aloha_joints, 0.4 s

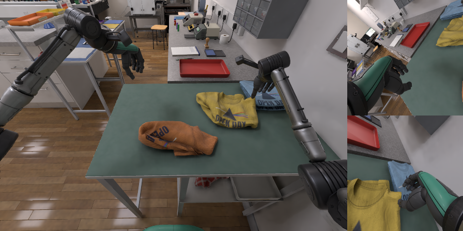R joints 43 27 -15 86 2 -88 43, 621 -366 984, 8 -7 -99, 77 -63 11, 40, tips 15 19 124, 21 74 125, 4 74 125, -12 75 122, -28 76 109. L joints 66 37 -42 93 57 -77 12, 601 143 1091, 9 -5 -99, -89 45 -10, 30, tips 15 -25 124, 21 -70 125, 4 -70 125, -13 -70 122, -27 -72 109. Torso joints 302. Base. Head 0 42. Camera 113 0 1359, 70 0 -72, 0 -100 0
[1.148, 0.652, -0.739, 1.628, 0.996, -1.340, 0.216, 0.31, 0.015, -0.025, 0.124, 0.021, -0.070, 0.125, 0.004, -0.070, 0.125, -0.013, -0.070, 0.122, -0.027, -0.072, 0.109, 0.745, 0.469, -0.253, 1.500, 0.028, -1.539, 0.759, 0.41, 0.015, 0.019, 0.124, 0.021, 0.074, 0.125, 0.004, 0.074, 0.125, -0.012, 0.075, 0.122, -0.028, 0.076, 0.109, 0.302, 0.000, 0.000, 0.000, -0.001, 0.732]

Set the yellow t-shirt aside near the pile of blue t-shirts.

[1.148, 0.652, -0.739, 1.628, 0.996, -1.340, 0.216, 0.31, 0.015, -0.025, 0.124, 0.021, -0.070, 0.125, 0.004, -0.070, 0.125, -0.013, -0.070, 0.122, -0.027, -0.072, 0.109, 0.701, 0.462, -0.256, 1.474, 0.013, -1.476, 0.781, 0.42, 0.015, 0.019, 0.124, 0.021, 0.074, 0.125, 0.004, 0.074, 0.125, -0.012, 0.075, 0.122, -0.028, 0.076, 0.109, 0.302, 0.000, 0.000, 0.000, -0.001, 0.734]
